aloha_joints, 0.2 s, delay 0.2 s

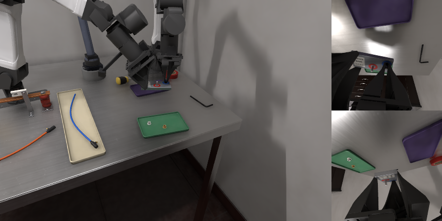R joints 55 15 101 24 86 -7, 313 80 89, 30 56 -77, -90 44 -2, 51. L joints 27 2 108 53 89 1, 333 158 97, 26 -15 -96, 43 90 -3, 8. Camera 882 -234 425, -66 49 -57, 56 83 5
[0.464, 0.026, 1.885, 0.931, 1.552, 0.024, 0.11, 0.968, 0.264, 1.765, 0.425, 1.495, -0.127, 0.68]

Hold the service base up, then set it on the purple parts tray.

[0.464, 0.026, 1.887, 0.928, 1.552, 0.024, 0.53, 0.968, 0.264, 1.765, 0.425, 1.495, -0.127, 0.55]
